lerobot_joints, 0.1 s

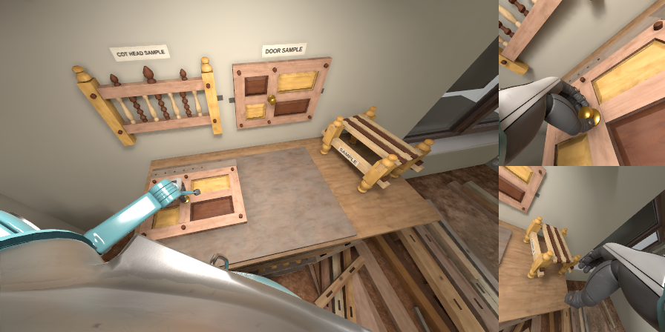R joints 120 87 -113 117 61 -56 45, 469 -426 417, 21 -2 -98, 97 -10 21, 58, tips 15 11 125, 21 84 126, 5 84 126. L joints -15 38 -8 111 -2 -71 70, 338 410 75, 0 1 -100, -72 -69 0, 23, tips 16 -28 124, 24 -65 125, 6 -66 125. Torso joints 511. Base. Head 19 50. Camera 92 25 704, 61 21 -77, 33 -95 0
{"right_j1.pos": 119.8, "right_j2.pos": 86.6, "right_j3.pos": -113.0, "right_j4.pos": 116.9, "right_j5.pos": 61.4, "right_j6.pos": -55.9, "right_j7.pos": 45.1, "right_grip.pos": 61, "right_thumb_x.pos": 15.5, "right_thumb_y.pos": 10.6, "right_thumb_z.pos": 124.5, "right_index_x.pos": 21.3, "right_index_y.pos": 83.7, "right_index_z.pos": 125.6, "right_middle_x.pos": 4.7, "right_middle_y.pos": 84.1, "right_middle_z.pos": 125.8, "left_j1.pos": -15.1, "left_j2.pos": 38.0, "left_j3.pos": -8.4, "left_j4.pos": 110.9, "left_j5.pos": -1.7, "left_j6.pos": -71.0, "left_j7.pos": 70.2, "left_grip.pos": 24, "left_thumb_x.pos": 16.3, "left_thumb_y.pos": -27.9, "left_thumb_z.pos": 124.2, "left_index_x.pos": 23.7, "left_index_y.pos": -65.3, "left_index_z.pos": 125.1, "left_middle_x.pos": 6.2, "left_middle_y.pos": -65.9, "left_middle_z.pos": 124.8, "t1.pos": 510.9, "forward.pos": 0.0, "left.pos": 0.0, "turn_left.pos": 0.0, "pan.pos": 19.1, "tilt.pos": 50.1}

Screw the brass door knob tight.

{"right_j1.pos": 119.8, "right_j2.pos": 86.5, "right_j3.pos": -113.0, "right_j4.pos": 116.8, "right_j5.pos": 61.4, "right_j6.pos": -55.9, "right_j7.pos": 45.2, "right_grip.pos": 61, "right_thumb_x.pos": 15.5, "right_thumb_y.pos": 10.8, "right_thumb_z.pos": 124.5, "right_index_x.pos": 21.3, "right_index_y.pos": 84.3, "right_index_z.pos": 125.6, "right_middle_x.pos": 4.7, "right_middle_y.pos": 84.3, "right_middle_z.pos": 125.8, "left_j1.pos": -20.2, "left_j2.pos": 54.1, "left_j3.pos": -11.3, "left_j4.pos": 109.2, "left_j5.pos": 13.5, "left_j6.pos": -46.2, "left_j7.pos": 53.9, "left_grip.pos": 8, "left_thumb_x.pos": 14.9, "left_thumb_y.pos": -38.3, "left_thumb_z.pos": 121.4, "left_index_x.pos": 22.8, "left_index_y.pos": -61.4, "left_index_z.pos": 124.1, "left_middle_x.pos": 6.3, "left_middle_y.pos": -62.4, "left_middle_z.pos": 123.5, "t1.pos": 510.8, "forward.pos": 0.0, "left.pos": 0.0, "turn_left.pos": 0.0, "pan.pos": 19.0, "tilt.pos": 50.1}
